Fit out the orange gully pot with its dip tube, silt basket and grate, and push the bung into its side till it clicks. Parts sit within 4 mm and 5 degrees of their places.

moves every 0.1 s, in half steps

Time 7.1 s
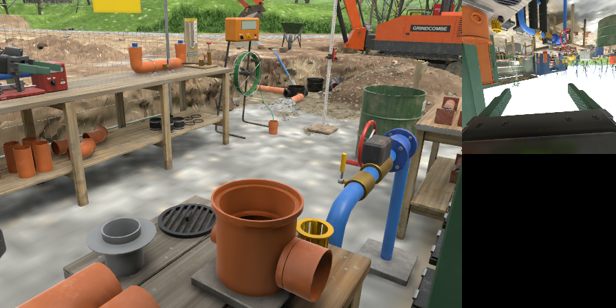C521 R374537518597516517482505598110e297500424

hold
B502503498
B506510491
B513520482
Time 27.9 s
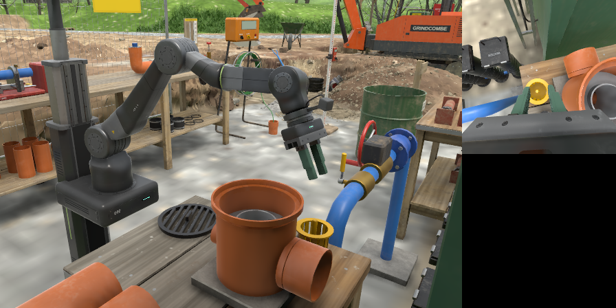C521 R551592452532589467429499429034e459529527

R513600509496496495500
R503596503
R498576501497498497500
R498552501
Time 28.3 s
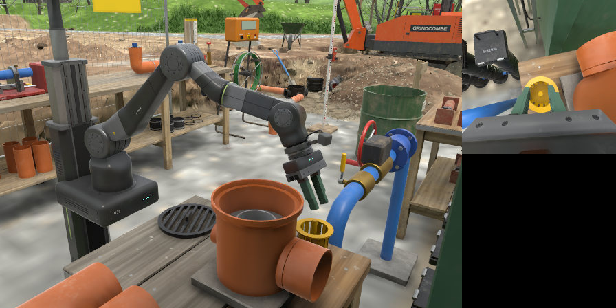C521 R553613453535587466430500428034e463532526

R496524501
hold
R498498501
hold
R498500501
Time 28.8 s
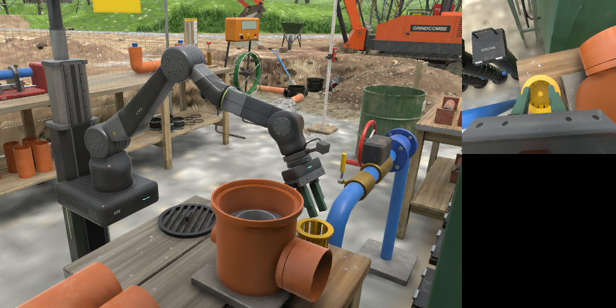C521 R553616453536587465431500428034e463533526

R498512501
R498524499
R498532499
R498532501
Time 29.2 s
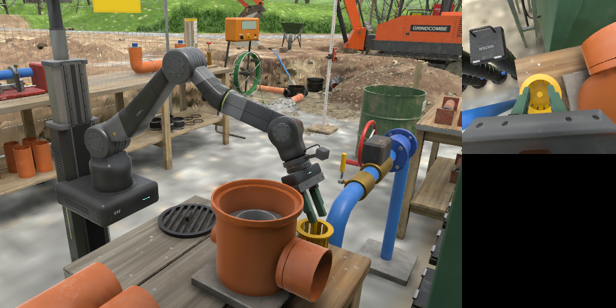C521 R553621453536587465431500428034e464535525

R498528501
R496522501
R496514501
hold
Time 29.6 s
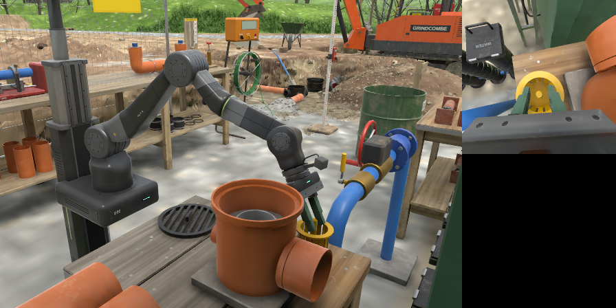C521 R553626453536587465431500428034e466536525

hold
R498498501500500500475
hold
hold
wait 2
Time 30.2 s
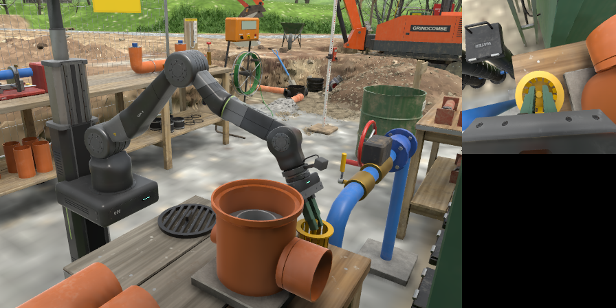C521 R553626453536587465431500428012e466537525

hold
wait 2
R498474501
R498446501
R496418499501502502500
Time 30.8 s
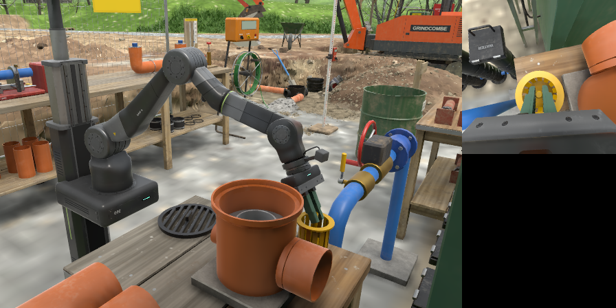C521 R553619453535587465430500428012e464535525

R493402498501504502500
R493394496501506504500
R491390496501508504500
R491392496501508502500
